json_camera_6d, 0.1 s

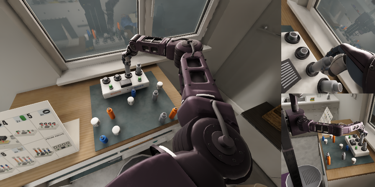R -93 -201 687, -1 61 79, -65 -60 46, 29, tips 12 17 104, 20 59 106, 5 58 105, -8 36 47, -18 35 43. Base. Head -37 51. Camera 596, 0 -61 -79
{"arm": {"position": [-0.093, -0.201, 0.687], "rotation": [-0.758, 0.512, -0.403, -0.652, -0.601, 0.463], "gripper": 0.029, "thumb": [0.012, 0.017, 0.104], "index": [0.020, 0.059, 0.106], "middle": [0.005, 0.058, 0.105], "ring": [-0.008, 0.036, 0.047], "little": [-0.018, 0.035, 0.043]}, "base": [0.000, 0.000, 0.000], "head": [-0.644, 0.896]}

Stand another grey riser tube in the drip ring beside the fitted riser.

{"arm": {"position": [-0.092, -0.200, 0.688], "rotation": [-0.758, 0.515, -0.401, -0.652, -0.605, 0.457], "gripper": 0.014, "thumb": [0.014, 0.036, 0.099], "index": [0.018, 0.048, 0.103], "middle": [0.005, 0.050, 0.102], "ring": [-0.008, 0.036, 0.047], "little": [-0.018, 0.036, 0.043]}, "base": [0.000, 0.000, 0.000], "head": [-0.643, 0.896]}
